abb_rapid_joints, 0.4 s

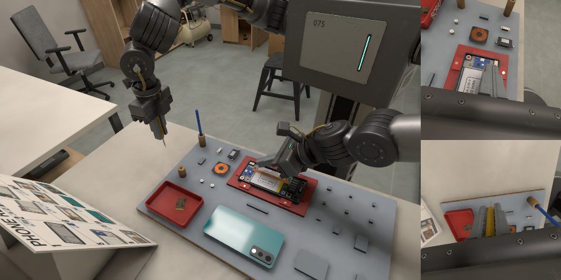R joints 120 11 -134 70 -64 40 -144, 636 -206 139, 0 0 -100, -94 -35 0, 14. L joints 101 34 -119 123 -16 -11 -85, 479 25 65, 21 -74 -64, -96 -27 1, 0. Torso joints 628. Camera 849 308 552, -45 -61 -65, -74 66 -10
T_ROB_R: MoveAbsJ [120.0,10.6,-133.6,69.9,-64.4,40.3,-143.7], vmax, fine, tool0;
T_ROB_R: g_MoveTo 13.5;
T_ROB_L: MoveAbsJ [101.3,33.9,-118.9,123.0,-15.5,-11.3,-85.4], vmax, fine, tool0;
T_ROB_L: g_MoveTo 0.0;
Set_torso [628.2];

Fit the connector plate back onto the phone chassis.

T_ROB_R: MoveAbsJ [120.0,10.6,-133.6,70.1,-64.3,40.2,-143.6], vmax, fine, tool0;
T_ROB_R: g_MoveTo 0.0;
T_ROB_L: MoveAbsJ [97.6,20.6,-114.6,115.7,-14.6,-16.8,-80.9], vmax, fine, tool0;
T_ROB_L: g_MoveTo 33.5;
Set_torso [629.2];
